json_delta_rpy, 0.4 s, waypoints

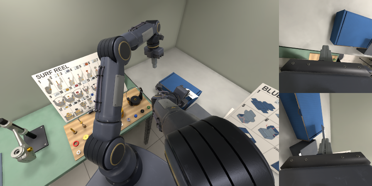R 480 44 177, 85 -30 -43, 40 -14 90, 0. L 600 293 167, -4 -20 -98, -18 -96 21, 0. Base. Head 33 52. Camera 36 43 668, 52 33 -79, 54 -84 0

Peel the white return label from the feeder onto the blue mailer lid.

{"right": {"position": {"x": 71.0, "y": 49.1, "z": -15.3}, "rotation": {"roll": -1.5, "pitch": -4.6, "yaw": 2.1}}, "left": {"position": {"x": 0.0, "y": -0.2, "z": 0.0}, "rotation": {"roll": 0.0, "pitch": 0.1, "yaw": 0.0}}, "base": {"forward": 0.2, "left": -0.1, "turn_left": 0.0}}
